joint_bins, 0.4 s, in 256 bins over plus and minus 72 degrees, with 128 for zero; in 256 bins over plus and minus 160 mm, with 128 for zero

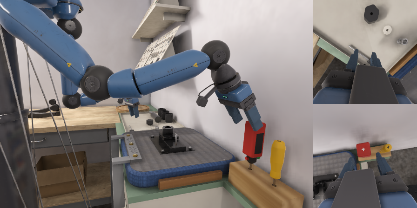R joints 5 41 69 10 -79 -18, 774 -234 229, 53 13 -84, 24 -97 0, 66. L joints 26 -8 121 -5 -99 13, 383 388 100, 18 19 -97, 66 -75 -3, 39. Torso joints 804. Base. Camera 491 -733 368, 3 98 -17, 100 -3 1

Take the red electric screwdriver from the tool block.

128 128 128 128 128 128 179 131 132 126 136 125 98 106 128 128 128 128
